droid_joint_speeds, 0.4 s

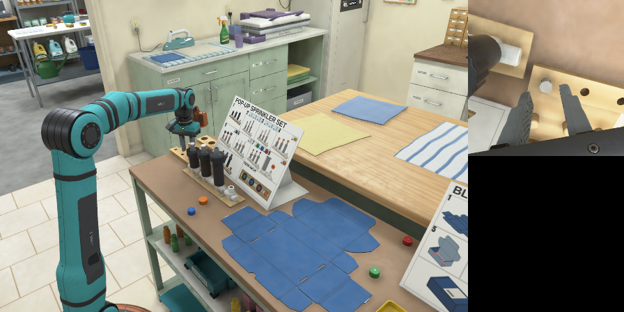R joints -7 9 97 0 74 1, 734 84 71, 0 0 -100, -11 99 0, 33. Base. Camera -327 -784 793, 74 45 -49, 50 -87 -4

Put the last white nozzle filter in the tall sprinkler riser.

[0.00, 0.02, 0.07, 0.00, -0.09, 0.00, 0.70, 0.000, 0.000, 0.000]
